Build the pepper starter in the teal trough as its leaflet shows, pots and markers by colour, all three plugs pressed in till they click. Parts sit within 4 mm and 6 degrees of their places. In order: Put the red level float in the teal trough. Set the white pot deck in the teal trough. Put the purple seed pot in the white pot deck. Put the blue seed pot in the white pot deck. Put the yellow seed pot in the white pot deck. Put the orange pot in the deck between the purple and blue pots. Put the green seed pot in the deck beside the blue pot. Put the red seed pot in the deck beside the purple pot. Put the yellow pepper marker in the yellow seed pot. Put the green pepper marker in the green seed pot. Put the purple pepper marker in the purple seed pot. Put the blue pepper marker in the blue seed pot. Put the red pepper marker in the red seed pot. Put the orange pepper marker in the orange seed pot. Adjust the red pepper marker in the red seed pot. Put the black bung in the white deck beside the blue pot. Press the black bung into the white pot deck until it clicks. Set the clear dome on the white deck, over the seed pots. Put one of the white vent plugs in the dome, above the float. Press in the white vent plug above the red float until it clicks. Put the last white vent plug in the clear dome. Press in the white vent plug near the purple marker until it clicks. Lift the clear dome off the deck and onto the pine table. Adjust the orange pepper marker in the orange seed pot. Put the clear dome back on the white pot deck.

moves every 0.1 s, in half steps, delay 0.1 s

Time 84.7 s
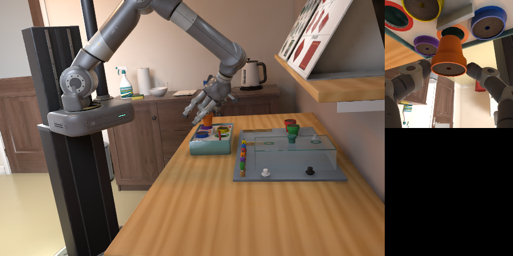C516 R507574570465582546423503436047t500464676i530616665m500534678r470610668e455455549

R479526511500524500500
R491526506
R499518502
hold
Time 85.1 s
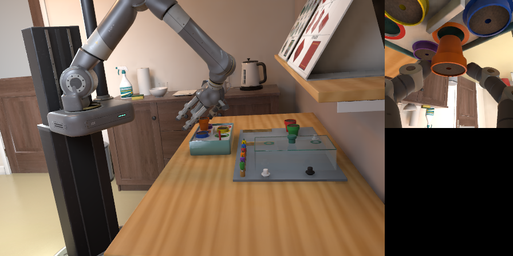C516 R504579572470582549417503445047t500464676i530616665m500534678r470610668e454454549

hold
hold
R500508500
R500518500
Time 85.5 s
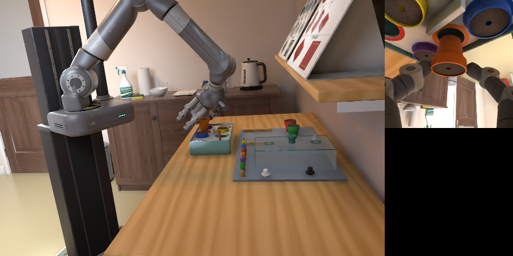C516 R504579572470582549417503445047t500464676i530616665m500534678r470610668e455454549

R501528498
R501534498
R500530500
R499522502
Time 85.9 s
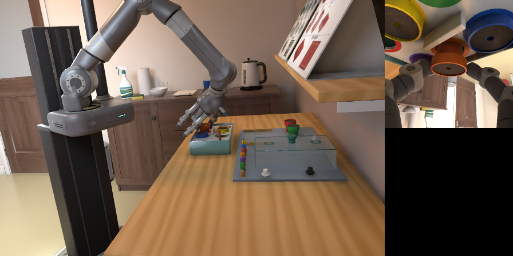C516 R504586572470582549417503445047t500464676i530616665m500534678r470610668e458457549

R500510500500500497500
R498504499
hold
hold
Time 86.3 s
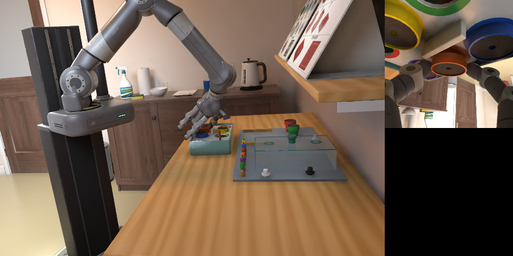C516 R504588572471582549417504445047t500464676i530616665m500534678r470610668e459458549

Rt500502500m500496499
Rt500501500m500499500
Rt500499500i500501500m500501500
Rt500498500i500501500m500502500
